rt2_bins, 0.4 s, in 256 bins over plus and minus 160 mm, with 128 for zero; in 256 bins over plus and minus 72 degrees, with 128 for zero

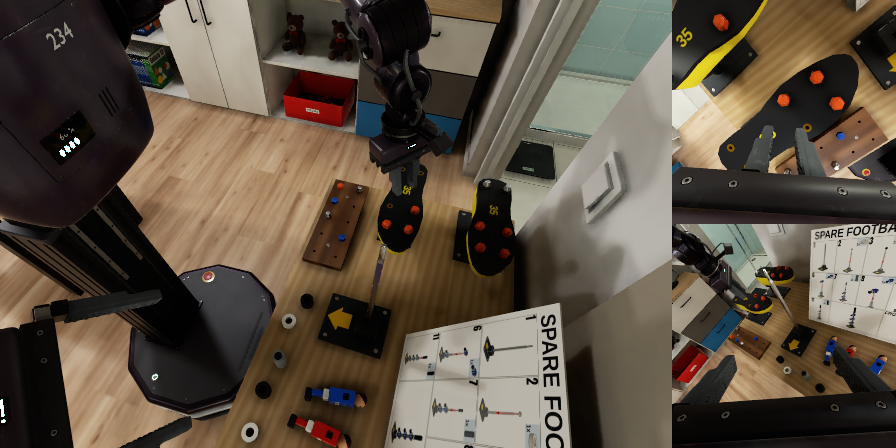R 370 -241 334, 53 64 -56, 57 -76 -33, 110. L 566 186 183, 18 -2 -98, -73 -67 -12, 24. Base. Camera 550 -282 669, -15 57 -81, 97 25 0

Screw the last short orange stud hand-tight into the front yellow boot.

0 128 129 128 128 128 128 0 62 175 130 114 119 186 199 128 128 128
